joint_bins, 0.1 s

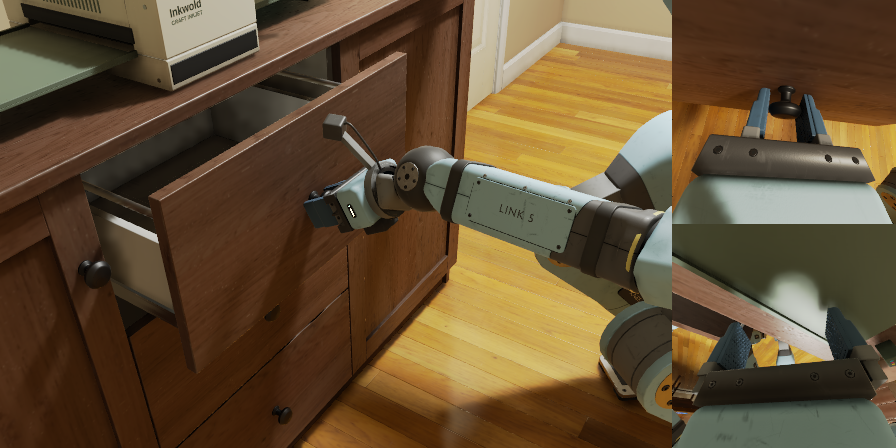R joints 82 39 -71 87 -97 103 -134, 670 -271 930, 0 0 -100, 0 -100 0, 94. L joints 53 32 -77 91 32 -26 30, 679 57 697, 61 -61 -50, -71 -71 -1, 34. Torso joints 142. Camera 772 828 1186, -11 -82 -56, -99 16 -4

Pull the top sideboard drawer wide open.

128 128 128 128 128 128 128 255 124 135 130 136 125 128 129 0 128
